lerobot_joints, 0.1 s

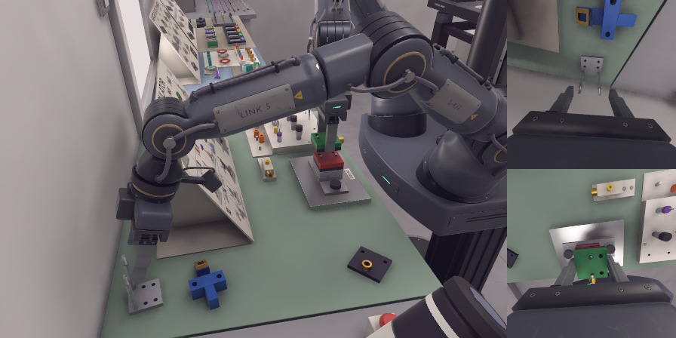R joints -17 38 38 107 -39 65 -103, 335 40 894, 0 0 -100, -3 -100 0, 56. L joints 1 55 -9 45 -16 56 8, 729 316 889, 38 8 -92, -19 98 1, 67. Torso joints 429. Base. Camera 587 753 1323, -10 -82 -56, -99 14 -4
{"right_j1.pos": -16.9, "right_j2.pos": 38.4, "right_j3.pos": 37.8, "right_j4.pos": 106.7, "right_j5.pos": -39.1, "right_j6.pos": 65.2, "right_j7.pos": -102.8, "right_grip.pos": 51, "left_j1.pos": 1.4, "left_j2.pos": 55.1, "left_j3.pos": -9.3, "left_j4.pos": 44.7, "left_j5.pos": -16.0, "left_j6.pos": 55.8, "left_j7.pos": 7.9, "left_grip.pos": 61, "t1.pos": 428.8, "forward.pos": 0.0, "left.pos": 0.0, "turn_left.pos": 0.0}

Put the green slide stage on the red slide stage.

{"right_j1.pos": -18.3, "right_j2.pos": 40.2, "right_j3.pos": 37.2, "right_j4.pos": 107.7, "right_j5.pos": -40.4, "right_j6.pos": 63.4, "right_j7.pos": -101.6, "right_grip.pos": 42, "left_j1.pos": 1.4, "left_j2.pos": 54.9, "left_j3.pos": -9.3, "left_j4.pos": 45.0, "left_j5.pos": -16.0, "left_j6.pos": 55.4, "left_j7.pos": 7.8, "left_grip.pos": 61, "t1.pos": 429.0, "forward.pos": 0.0, "left.pos": 0.0, "turn_left.pos": 0.0}
